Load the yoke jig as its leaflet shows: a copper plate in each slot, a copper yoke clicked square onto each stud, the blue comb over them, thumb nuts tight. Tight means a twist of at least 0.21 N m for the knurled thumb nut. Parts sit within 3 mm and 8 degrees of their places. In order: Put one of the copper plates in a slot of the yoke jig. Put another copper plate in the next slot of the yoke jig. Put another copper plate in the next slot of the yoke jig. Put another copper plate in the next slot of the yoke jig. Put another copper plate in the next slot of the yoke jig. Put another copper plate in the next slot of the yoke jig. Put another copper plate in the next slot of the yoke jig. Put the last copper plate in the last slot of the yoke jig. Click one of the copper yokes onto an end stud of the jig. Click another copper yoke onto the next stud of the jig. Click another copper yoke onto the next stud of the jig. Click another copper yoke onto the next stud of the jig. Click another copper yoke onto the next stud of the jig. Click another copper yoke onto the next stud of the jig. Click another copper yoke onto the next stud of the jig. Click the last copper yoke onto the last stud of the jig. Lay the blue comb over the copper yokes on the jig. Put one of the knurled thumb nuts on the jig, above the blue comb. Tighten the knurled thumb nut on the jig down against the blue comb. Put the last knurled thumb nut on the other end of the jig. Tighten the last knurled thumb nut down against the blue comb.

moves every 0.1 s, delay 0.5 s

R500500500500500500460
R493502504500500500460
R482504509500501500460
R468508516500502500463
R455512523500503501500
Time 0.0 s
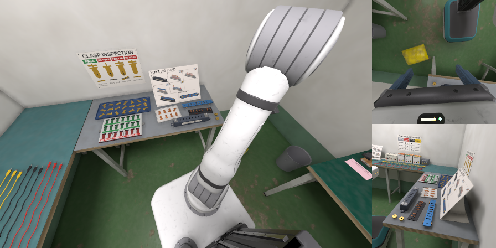C550 R583630367501600500410501457110e536518307

R447514528500503501500
R444514529500503500500
R443515529500503500500
R443515529500504501500
R443515530500504501500
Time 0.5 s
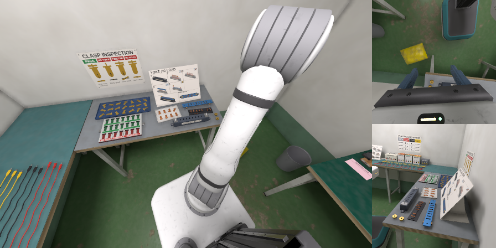C550 R570633374500600500409500459075e532518311

R443515530500503501500
R443515529501503500500
R443515529501503500500
R443515530500503501500
R443515531500504501500
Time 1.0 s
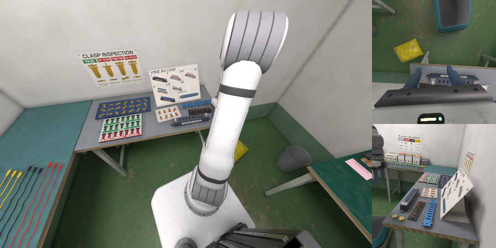C550 R540641390501600499406500465065e524522322

R443515530501504501500
R443515529501503501500
R444515529500503501500
R445515530500503501500
R452513526501503500500
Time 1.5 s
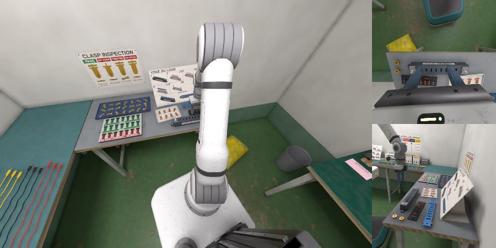C550 R510649406501600499404501471065e512529336

R464509519501502500500
R479505511
R492502505500501501500
hold
hold
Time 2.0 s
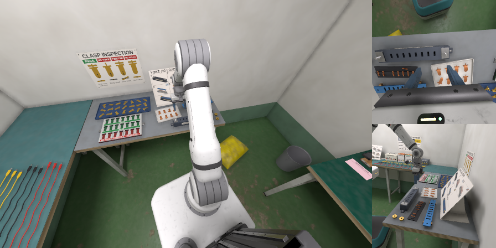C550 R481657421501600500403501476065e498541349

R500500500
hold
R500501501501499500465
R502505507504496501500
R503511514507492502500
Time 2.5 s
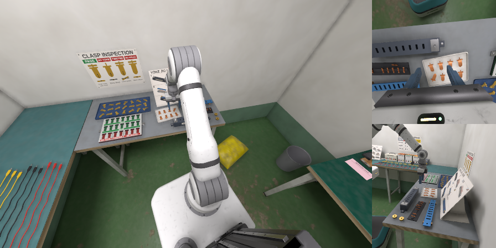C550 R475658424500600500402500478065e495545352

R505520522511488504500
R505528526513486504500
R504536520510489503500
R502540511506493502500
R501536504
R500527501
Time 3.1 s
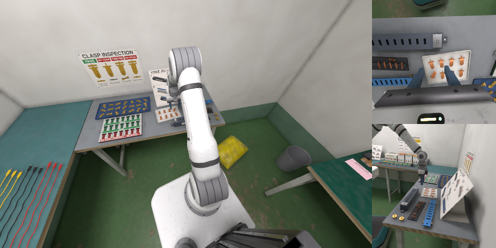C550 R476663430496599509406500467043e496547354

R500514500
hold
hold
hold
R499506499
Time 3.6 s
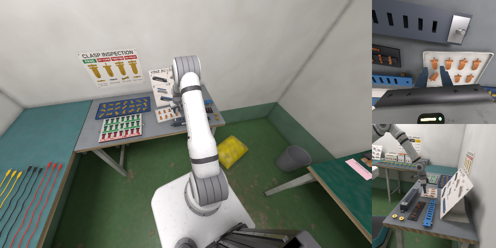C550 R477682435492598518410500456030e496557362

R499511498
R499513498
R500510499
R500506500
hold
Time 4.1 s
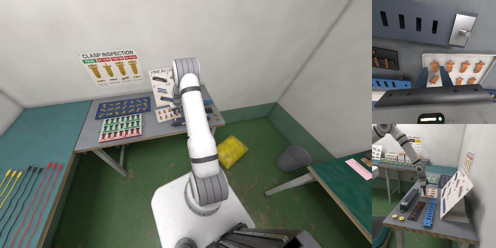C550 R477683436492598519410501456030e496558363

hold
R500500500500500501497
hold
hold
R500500500500500500497
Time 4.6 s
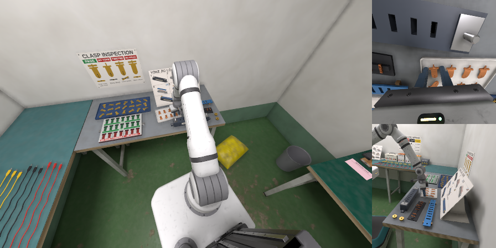C550 R477688435491598519410500456030e495561364

hold
R500500500500500500497
hold
hold
hold
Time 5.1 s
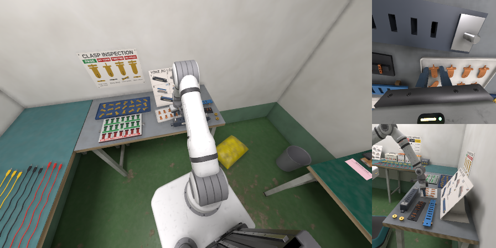C550 R477688435491598519410500456025e496561364

hold
R500487500
R500473500
R500459499500501499500
R500454498498504499500
R501457495493513498500
R502466490487522496500
R503480487481529496500
R504492485478534497500
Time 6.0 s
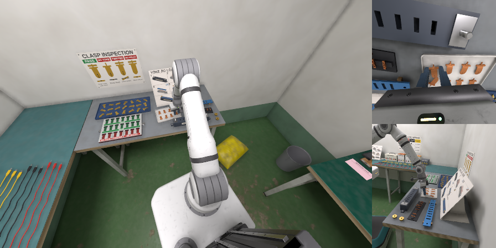C550 R477680435491598519410500457024e496554360

R505498485477536500500
R504498484477536503500
R504497484477536506500
R504497484479536509500
R504497484481536512500
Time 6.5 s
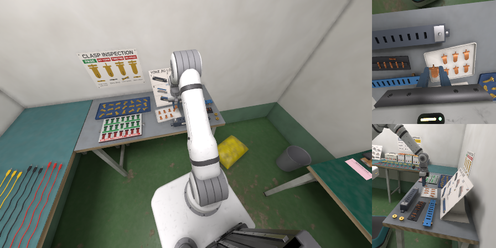C550 R478663430499600499400499491024e496551358

R505496483482536515500
R505496484484536517500
R505498485487535519500
R504503485490533519500
R504508487493529517500
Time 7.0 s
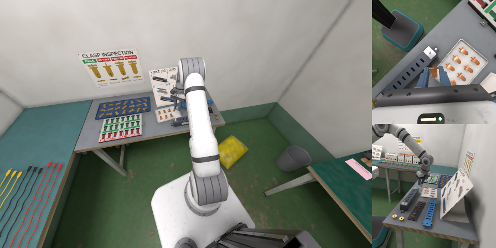C550 R480661422477591466417500556024e505558364

R503517492496518510500
R501523497499507504500
R499517499
hold
R501500499
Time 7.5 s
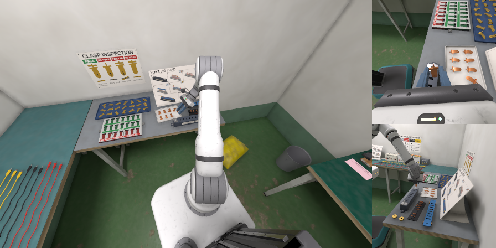C550 R482661413430567476467500594024e521556363

hold
hold
R501504499
R502509497
R503511498500500498500
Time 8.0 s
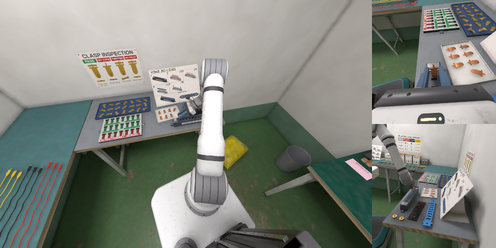C550 R483669412423561483478500598024e523559365

R504510500501500496500
R507507502502500492500
R509505502502500490496
R507503502503500487508
R504504501504500484500
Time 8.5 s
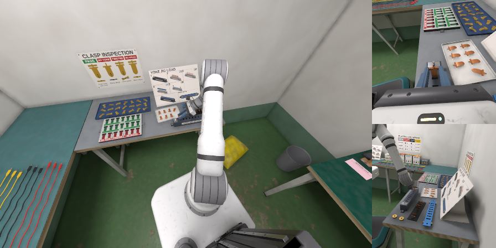C550 R483671411423562483478500597024e523561366

R503503500504499482500
R502503500504500481500
R502503500504500481500
R502503499504500482500
R502503499504500482500
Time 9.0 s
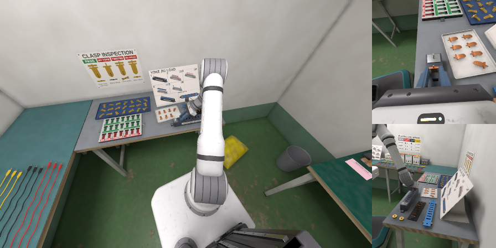C550 R486675412435575485478500597025e520556364

R502503499504500482500
R501503499504499482500
R501503499503499482500
R501503499503500483500
R501503499503500485500
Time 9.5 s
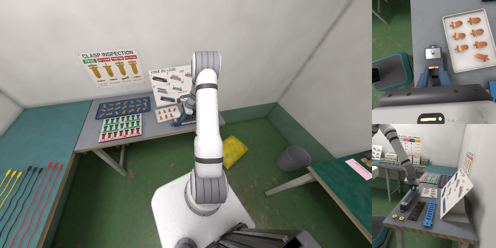C550 R487676412464593492478500597025e510549358

R501502499502500491500
hold
hold
R501501499500500500510
hold
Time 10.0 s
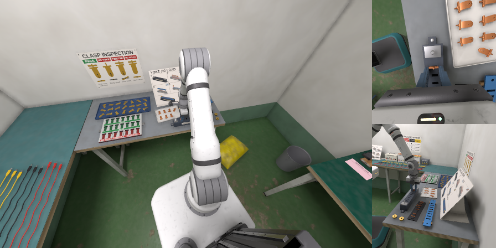C550 R488678413495600499477500597025e500547355

hold
R500501499499500500500
hold
hold
R500489500
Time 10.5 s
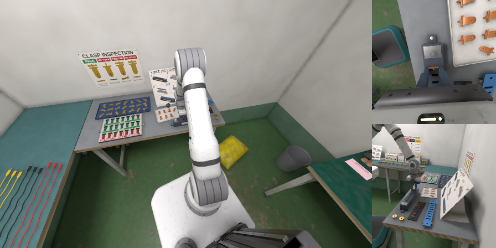C550 R488678413500600501477499597025e500547355

R499478500500497500500
R495473504501488499500
R490477508501478497500
R486486513501469496500
R484495514502464497500
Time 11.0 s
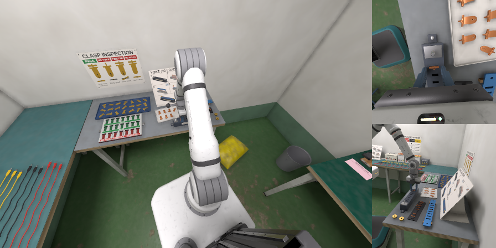C550 R488678412500600500477500597035e500546354

R483500515503463497500
R483500515504462497500
R483500514504462497500
R484500515504463498500
R484500515504463499500
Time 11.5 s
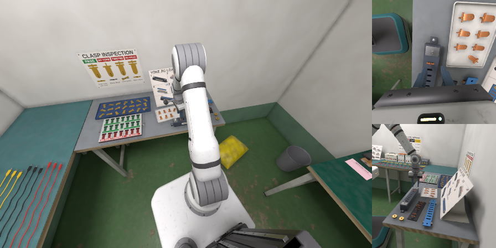C550 R483667417504600503444500583035e497543351

R484500515505462500500
R484501514505462500500
R485506513505465500500
R489520510504474501500
R493532506502484501500
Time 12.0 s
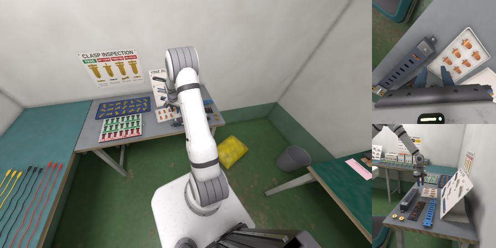C550 R474667425504599512404500527035e492546352

R497534503501493500500
R499528501
R500515499
hold
hold
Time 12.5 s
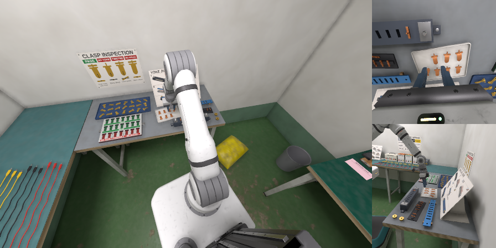C550 R467673431494598519405500468035e490552357

hold
R500506501
R500512501500499500500
R500514500
R500511500
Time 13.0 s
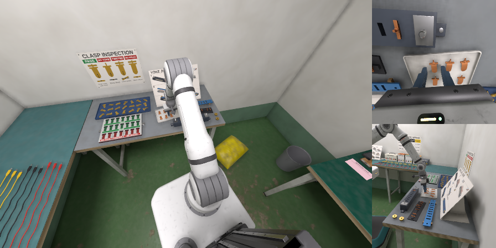C550 R466683431493598520406501465035e489557360

hold
hold
hold
R500501500500500500497
hold
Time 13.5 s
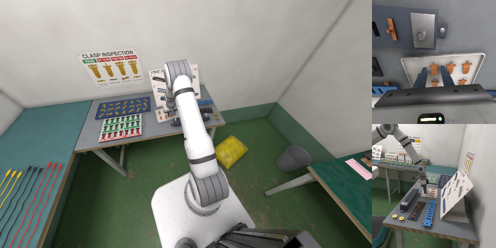C550 R466687432493598520407501464035e489560362

R501501500500500500497
hold
R501501500500500500497
hold
R500501500500500500497
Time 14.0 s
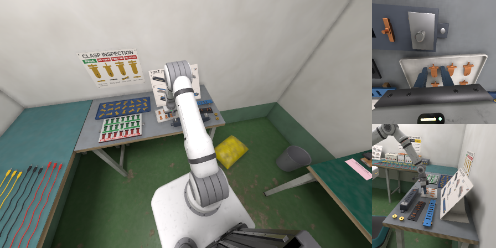C550 R466688432493598520407500464032e489560362

hold
R500501500500500500497
hold
hold
hold
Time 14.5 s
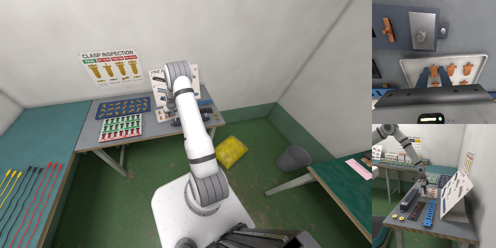C550 R466688432493598520407500464025e489560362

R500488500
R500474500
R500460499499501500500
R501453498498504500500
R505456496493511498500
R510466492487520497500
R513481490481528497500
R515492488478532499500
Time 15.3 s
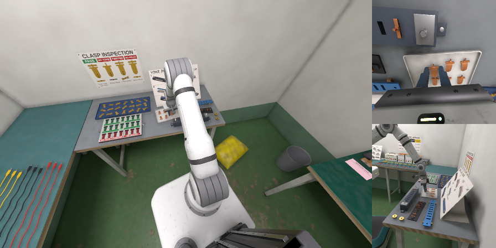C550 R466678432493598519406500465024e490554359

R516497487477534501500
R516498487477534504500
R516498487478534507500
R516498487479534510500
R516498486481535513500
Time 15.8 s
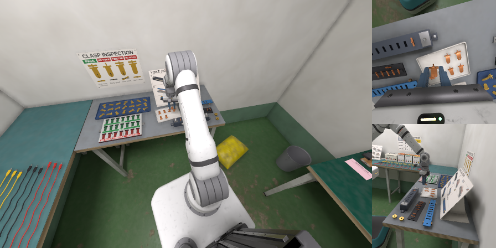C550 R472663427499600495400499504024e493551357

R516497487482535515500
R517497486484534517500
R517499487487533519500
R515503488491532519500
R513509490493528516500
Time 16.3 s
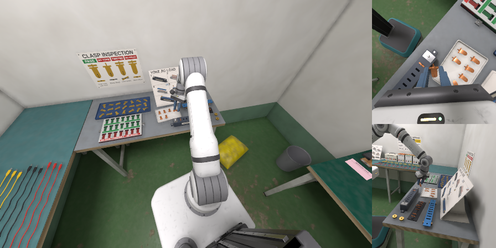C550 R480662420471589465423499564024e506557364

R508518494496517510500
R503523497
R500517499
R500505500500500500500
hold
